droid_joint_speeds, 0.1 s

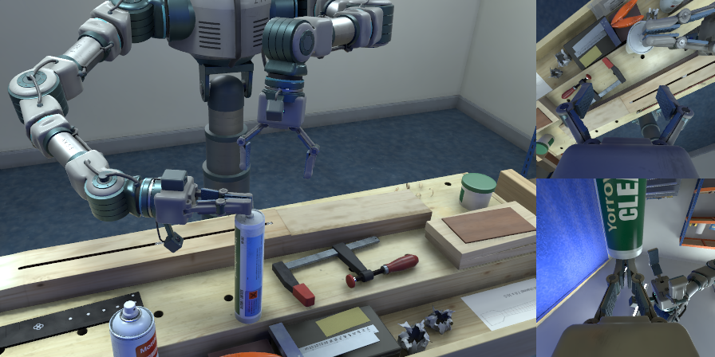R joints 73 43 -82 68 0 43 -104, 667 -139 240, 38 92 1, -92 38 1, 3. L joints 100 1 -89 58 -90 82 -153, 616 -67 258, 22 -13 -97, -50 -87 0, 96. Torso joints 404. Base. Camera 1361 -336 722, -81 28 -51, 31 95 3

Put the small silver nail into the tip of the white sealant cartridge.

[0.03, 0.03, 0.00, 0.05, -0.01, -0.03, 0.04, 1.00, 0.00, 0.01, 0.00, 0.03, 0.00, 0.00, 0.02, 0.00, 0.000, 0.000, 0.000, 0.00]
